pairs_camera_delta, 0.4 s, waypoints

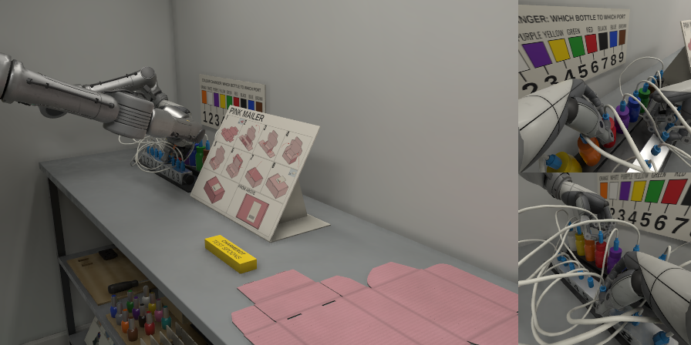R -304 -43 1782, -44 74 51, 54 -24 81, 0, tips 18 40 122, 19 62 123, 7 49 68, -12 47 60. L -280 -132 1886, 13 96 -24, -99 10 -14, 0, tips 18 -39 122, 20 -61 122, 7 -49 68, -11 -47 61. Base. Camera 1361, -1 -96 -28

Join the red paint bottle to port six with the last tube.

R: position x=+0 y=-5 z=+0 thumb thumb_x=+2 thumb_y=+19 thumb_z=-8 index index_x=+4 index_y=-19 index_z=-10 middle middle_x=+0 middle_y=+0 middle_z=-1 ring ring_x=+1 ring_y=+0 ring_z=-1 | L: position x=+0 y=-4 z=-2 rotation rx=-0.1 ry=+0.0 rz=+0.1 thumb thumb_x=+2 thumb_y=-23 thumb_z=-10 index index_x=+3 index_y=+19 index_z=-11 middle middle_x=+0 middle_y=+0 middle_z=+0 ring ring_x=+0 ring_y=+0 ring_z=-1 | base forward=+0 left=+0 turn_left=+0.0
